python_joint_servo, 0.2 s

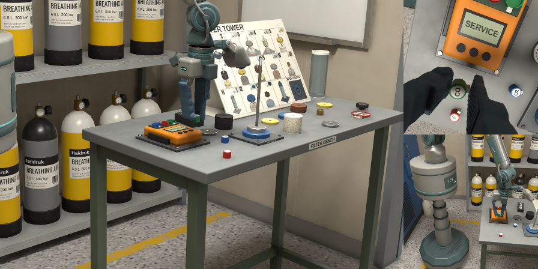R joints 11 58 92 0 31 53, 610 -111 88, -1 0 -100, 90 44 0, 23. Torso joints 333. Base. Camera -14 -1642 511, 37 89 -28, 93 -37 4
arm.servo_j([0.191, 1.008, 1.602, 0.005, 0.535, 0.919])
arm.gripper.move(0.023)
torso.move(0.333)
base.move(0.000, 0.000, 0.000)

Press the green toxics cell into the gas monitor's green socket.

arm.servo_j([0.151, 0.982, 1.643, -0.004, 0.514, 1.384])
arm.gripper.move(0.014)
